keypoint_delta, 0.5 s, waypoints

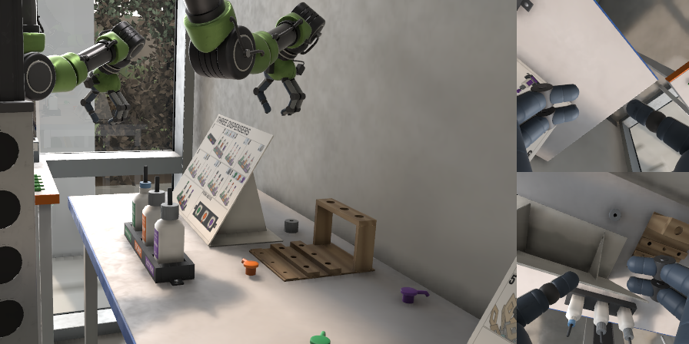R 55 161 1507, 0 100 -1, 74 -1 -67, 46, tips 0 -32 130, 12 31 131, -12 31 131. L -406 222 1617, 0 100 0, -90 0 43, 45, tips 0 32 130, 12 -31 131, -12 -31 131. Base. Camera 464, 1 20 98, 100 -5 0

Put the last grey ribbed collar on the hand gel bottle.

R561655477511484561457509527t500499500i500500500m500500500 L500501500504500498496500502t500500500i500500499m500500499 B500500500
